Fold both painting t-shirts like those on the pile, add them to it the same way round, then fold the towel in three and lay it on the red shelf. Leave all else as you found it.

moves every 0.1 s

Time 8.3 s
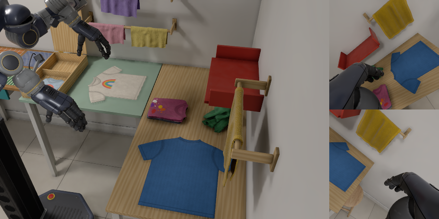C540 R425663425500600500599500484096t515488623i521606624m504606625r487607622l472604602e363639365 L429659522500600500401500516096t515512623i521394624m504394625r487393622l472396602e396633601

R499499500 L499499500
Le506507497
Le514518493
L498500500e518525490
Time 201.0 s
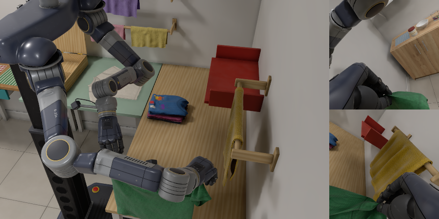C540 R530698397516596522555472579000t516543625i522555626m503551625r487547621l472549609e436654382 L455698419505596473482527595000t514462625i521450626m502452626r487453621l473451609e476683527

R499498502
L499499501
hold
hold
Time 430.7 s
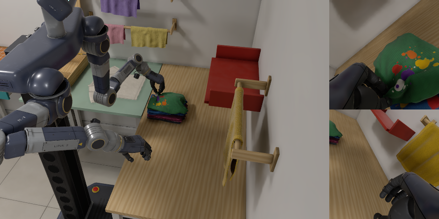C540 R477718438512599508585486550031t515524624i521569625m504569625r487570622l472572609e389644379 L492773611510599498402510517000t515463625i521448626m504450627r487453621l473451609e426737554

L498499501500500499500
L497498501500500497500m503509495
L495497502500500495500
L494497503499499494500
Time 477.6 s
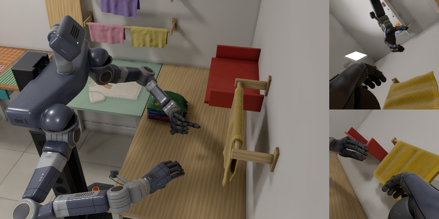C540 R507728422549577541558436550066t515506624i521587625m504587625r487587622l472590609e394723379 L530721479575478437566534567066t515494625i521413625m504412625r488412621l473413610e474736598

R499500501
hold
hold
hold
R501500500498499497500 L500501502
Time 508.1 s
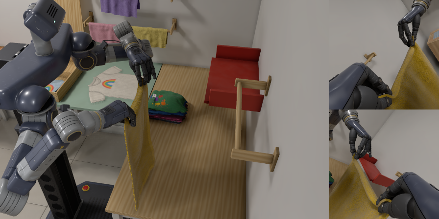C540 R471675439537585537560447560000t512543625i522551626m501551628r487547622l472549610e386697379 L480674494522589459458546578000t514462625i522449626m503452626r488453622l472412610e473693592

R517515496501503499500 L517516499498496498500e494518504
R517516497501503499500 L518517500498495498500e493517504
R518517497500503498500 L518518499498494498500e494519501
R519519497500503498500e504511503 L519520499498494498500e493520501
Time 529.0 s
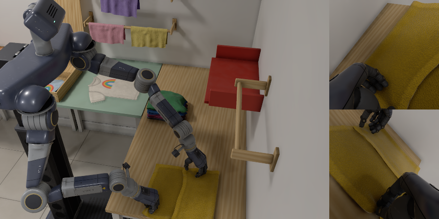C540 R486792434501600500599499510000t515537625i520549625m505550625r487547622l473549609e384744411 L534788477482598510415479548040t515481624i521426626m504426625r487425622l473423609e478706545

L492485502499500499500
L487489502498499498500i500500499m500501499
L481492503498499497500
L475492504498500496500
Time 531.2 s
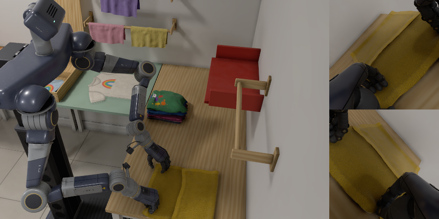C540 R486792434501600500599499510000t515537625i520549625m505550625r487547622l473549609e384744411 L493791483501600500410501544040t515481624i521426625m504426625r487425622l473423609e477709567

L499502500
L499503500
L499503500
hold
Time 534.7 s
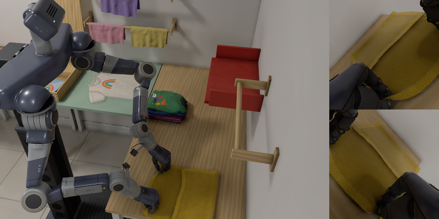C540 R486792434501600500599499510000t515537625i520549625m505550625r487547622l473549609e384744411 L498792481501600499410502544003t516467626i521450625m504449625r487453622l473452609e477710565

Lt504459481i498517491m501509495
Li499518491
L499502501
hold
R498502501 L498502501t503462481
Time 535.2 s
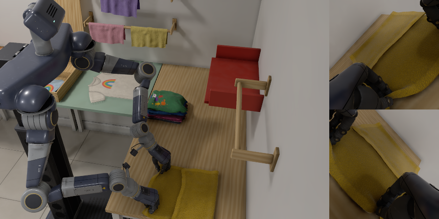C540 R486792434501600500599499510000t515537625i520549625m505550625r487547622l473549609e384744411 L498792481501600499410501544001t517464625i522448626m504448625r487453622l473452609e477710565

R494499504500500500500 L495499504
R490496506500500499500 L491496506499500499500
R488495506500500498500 L488495507499500498500m500510495
R486495506500500497500 L486495506499500498500
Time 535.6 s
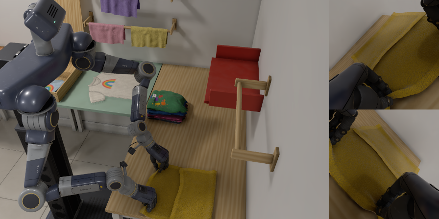C540 R483791435503600500599497510000t515537625i520550625m505550625r487547622l473549609e380744412 L495791482503600499410503544000t517463625i522448626m504448625r487453622l473452609e476710568

R485495505500500497500e485494495 L485495505499500498500
R484496504501500498500e487488486 L484497504499500498500t503462481m502510495
R483498504501500498500e486485484 L483498504499500497500
R482499503500500497500e485484485 L482498504499500497500
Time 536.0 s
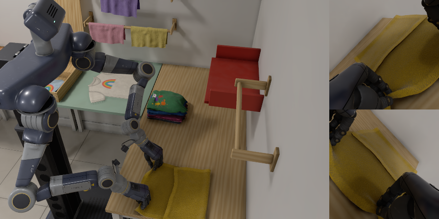C540 R477790437507600501599493510000t515537625i520550625m505551625r487547622l473549609e373740408 L488789484506600497411507544000t517462625i522447626m504448625r487453622l473452609e475712571

R480498504500500497500e483483487 L480498504499500497500
R478496505501500497500e482483489 L478497505498500497500
R476495505500500496500e480481489 L476496506498500497500e496506502
R475495505500500496500e482477486 L475495506499500497500e497506501
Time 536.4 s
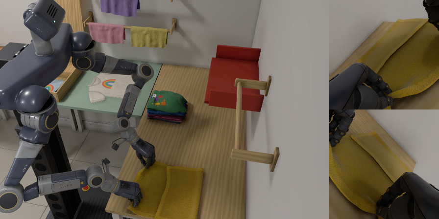C540 R468788439513599501599487510000t515537625i520550625m505551625r487547622l473549609e364732403 L479788486511599494411512544000t517462625i523447626m505448626r487453622l473452609e473715572

R480493504501500497500e489478485 L481492504499500497500e498505500
R489489503e497482486 L489489503499500498500e499501501
R499483501e508486485 L499484501500500500500e503493502
R507478499499499502500e517489484 L507478499501500502500e506487502
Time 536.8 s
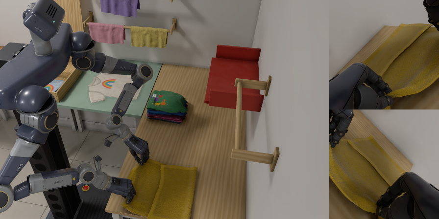C540 R463783440516599502598484509000t515537625i520550625m505551625r487547622l473549609e362723397 L474783487514599493411515544000t517462625i523447626m505448626r487453622l473452609e473715573

R511475498499499504500e524491483 L511475498502500503500e508483502
R514475498500500505500e529491482 L514475497502500504500e508481501
R517477497499500506500e537490482 L517476497503500506500e509479501
R520478497499500508500e543488483 L520478496503500507500e508478500
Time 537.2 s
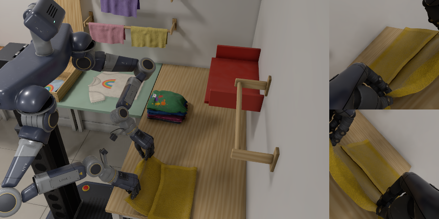C540 R469773438508600501599492510000t515537625i520550625m505551625r487547622l473549609e375719389 L481772486507600497411508544000t517462625i523447626m505448626r487453622l473452609e477707573

R523481496499500509500e547486486 L523481495503500508500
R525485496499500508500e547485490 L525485495504500508500
R526489496498500508500 L526489495504500508500
R527492495498500509500 L526492495504500508500
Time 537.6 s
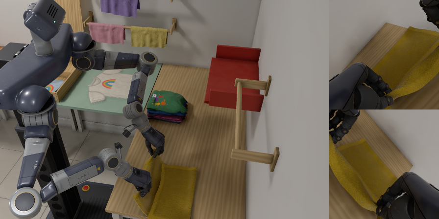C540 R480766436494600499599506510000t515537625i520550625m505550625r487547622l473549609e395712384 L491766483495600503410494544000t517462625i523447626m505448626r487453622l473452609e479699571

R527494495499500509500 L527494495503500508500
R527496495499501508500 L527496495503500508500
R526499496499501507500 L526499495503500507500e504493485
R525502496499500506500 L524502495503500506500
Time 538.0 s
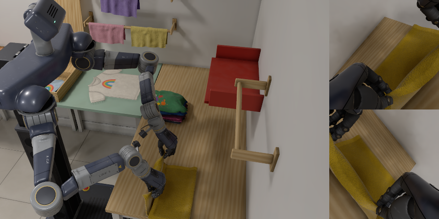C540 R492765434481598498598519510000t515537625i520550625m505550625r487547622l473549609e412707385 L503764481482598508412481543000t517462625i523447626m505448626r487453622l473452609e481696566

R523506496499500506500 L523506496503500505500
R521509496499500505500e527495510 L521510496503500505500
R519512497499500505500 L519513497502500504500
R518513497499500504500 L518514498502500504500
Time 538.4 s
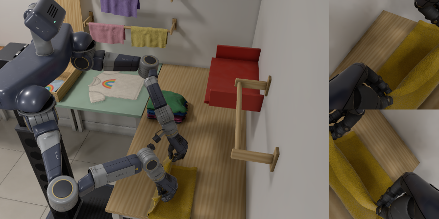C540 R501769432472596497595528510000t515537625i520550625m505550625r487547622l473549609e424706389 L513768479475596513414472543000t517462625i523447626m505448625r487453622l473452609e481697559

R515513498499500504500 L516513498502500504500
R513513498500500504500 L513512498502500503500
R511513498500500503500 L511512498501500503500
R510512498499500502500 L509512498501500502500
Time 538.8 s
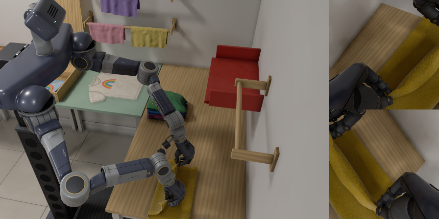C540 R508775430466594497593534510000t515537625i520550625m505550625r487547622l473549609e431707394 L519774477469594515416465542000t517462625i523447626m505448625r487453622l473452609e481701551

R509512499499500502500 L508513499501499502500
R508512499499500502500 L508513500501499502500
R507512499500500502500 L507513500501500502500
R506513500500500502500 L506512499501500502500
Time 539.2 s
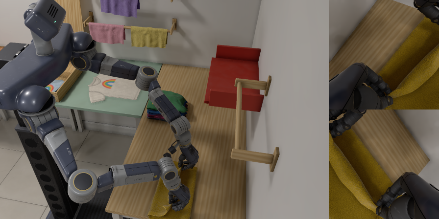C540 R512780429462593496592538509000t515537625i520550625m505550625r487547622l473549609e435709398 L523780476465592517417461541000t517462625i523447626m505448625r487453622l473452609e479704545

R505513500499500502500 L505512499501500502500
R504512500499500502500e511500510 L504512500
R502506500 L502507501
L500501502500500500500
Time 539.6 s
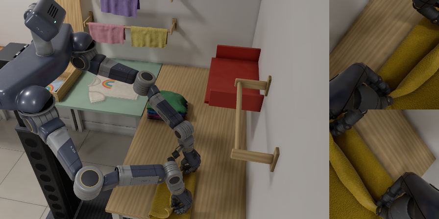C540 R514786429460591496591541509000t515537625i520550625m505550625r487547622l473549609e439709402 L525785476463591518418459540000t517462625i523447626m505448625r487453622l473452609e477706539

R499499501500500500500
hold
hold
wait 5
Rt504532485i499485493m500494496r500503500l499502501 Lt502468484i497517492m500507496r500497500l499497501
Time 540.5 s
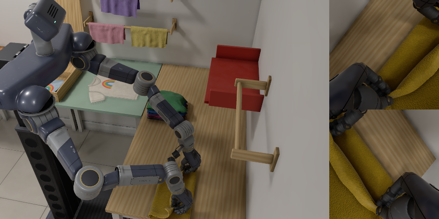C540 R514786429459591496591541509000t515537625i520550625m505550625r487547622l473549609e439710402 L525785476463591518418459540000t517462625i523447626m505448625r487453622l473452609e477706539

Rt501511495i500502500m499508500r500511501l497514502 L499500501500500499500t500489494i498500498m499493499r499486502l497487502
R500499500500500499500t500486500i501523502m499519501r499526501l499526501 L500500501t498515500i499483500m499480501r499476501l498474501
R501499500t500474500i500529500m500523501r500526501l501527499 L501500502t498524500i499478500m500476501r500476500l501472499
R502500500500500499500t500472501i500524499m500517500r501516499 L502500501499500499500t499528500i499481499m500481500r501485499
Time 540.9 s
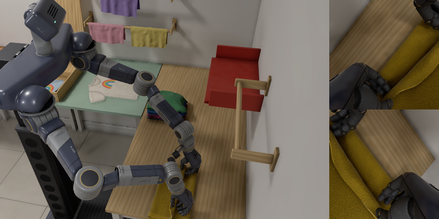C540 R514786429460592496591540509025t515528625i521569627m504567626r486570623l471573611e439710402 L526786476464592518418460540026t515472625i521433626m504431626r487431623l471428611e477706539

R503500500500500498500t500485500i500511498m500512500r501509499l502508498 L502501501t500515499i500487499m500489499r501491499
R503500499t500496500r500506499l501504499 L503501501499500499500t500504499m500496499r500493499l501496499
R503501499500500498500m500504500 L503501500499500498500t500499500i500497500r500495499
R505501499500500496500t500501500 L504501500499500496500l500499500
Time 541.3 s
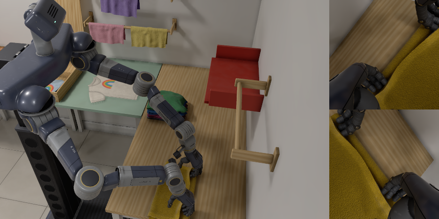C540 R516786428463593496592538509051t515514625i521579625m504579626r487580622l473582609e439710402 L528786476466593517417462541051t515486624i521420625m504421625r487421622l473418609e477706538

R506501499501500494500 L505501501498500494500
R507502498501500492500 L507502501496500493500e502499507
R508502498501501492500 L509502500496500492500e501500506
R509501498501500492500 L510501500496500492500e501503503
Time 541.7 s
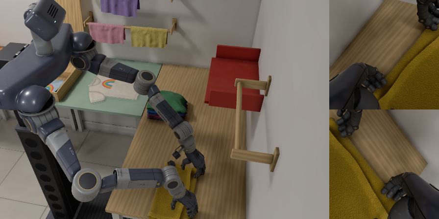C540 R520788427472596498596528509050t515514624i521579625m504580625r487580622l473582609e437712401 L532788475476596512414473542050t515486624i521420625m504421625r487420621l472418609e478706541

R511500498500500492500 L510501499496500493500
R513500498500500493500 L513500499497500494500
R514500497501500494500 L515500499498500495500
R514500497501500494500 L515499498498500495500
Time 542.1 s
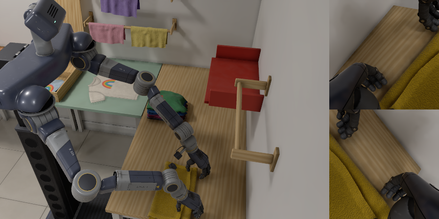C540 R526788425483598498598517510050t515514624i521579625m504579625r487580622l473582609e436714402 L538788474484598508412483543050t515486624i521420625m504421625r487420621l472418609e477707541

R514500498500500494500 L514499498497500495500
R513499498500500495500 L512499499497500495500
R511498498500500495500 L510499499498500495500
R509497499500500496500 L508498499498500496500
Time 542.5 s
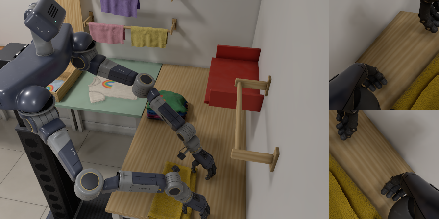C540 R533788424491600499599509510050t515514624i521579625m504580625r487580622l473582609e438715404 L545788472492600504411490544050t515486624i521420625m504421625r487420621l472418609e476708538

R507496499501500497500 L506496499499500497500
R505492499 L505492500499500498500
R504490500500500498500 L504489500
R502492501 L501492501499500499500
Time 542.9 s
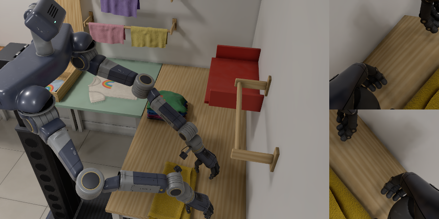C540 R536786423494600500599506510050t515514624i521579625m504580625r487580622l473582609e439715405 L548786472494600503410494544050t515486624i521420625m504421625r487420621l472418609e476708536

hold
hold
hold
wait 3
L497498502
